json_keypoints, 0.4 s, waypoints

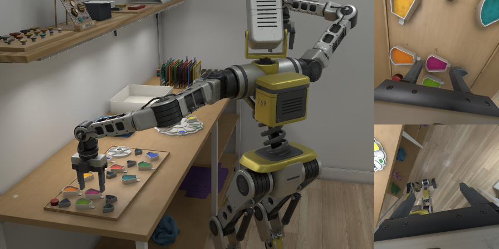R 340 -317 1154, 0 0 -100, 0 -100 0, 110. L 80 692 828, 0 0 -100, -70 -72 0, 66. Base. Camera -1305 1032 1588, 83 -43 -36, -47 -88 -2
{"right": {"points": [340.4, -317.6, 1273.9, 340.4, -252.5, 1154.0, 340.5, -382.5, 1153.9]}, "left": {"points": [80.2, 691.6, 948.2, 49.8, 660.8, 828.3, 109.9, 722.3, 828.1]}, "base": [0.0, 0.0, 0.000]}

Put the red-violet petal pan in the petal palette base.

{"right": {"points": [340.5, -317.5, 1274.0, 340.5, -252.4, 1154.0, 340.5, -382.4, 1153.9]}, "left": {"points": [80.5, 690.9, 931.2, 50.4, 660.2, 811.2, 110.4, 721.7, 811.2]}, "base": [-0.3, 0.0, 0.000]}
